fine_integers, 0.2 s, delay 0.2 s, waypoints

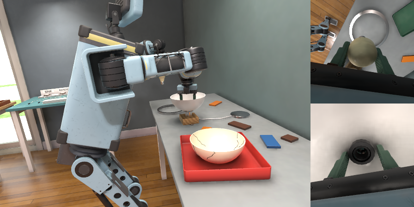R 463 107 108, 1 0 -100, 86 -51 0, 64. L 397 396 269, -1 0 -100, 98 22 -1, 55. Base. Camera 26 -936 438, 21 94 -26, 96 -25 -10
46305,10663,10835,27260,15609,94,6383,39654,39641,26883,-19559,-24510,119,5514,0,0,0

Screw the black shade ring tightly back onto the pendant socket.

46305,10645,10807,27292,15556,96,4883,39610,39607,26915,-19603,-24452,19,5118,27,2,-1
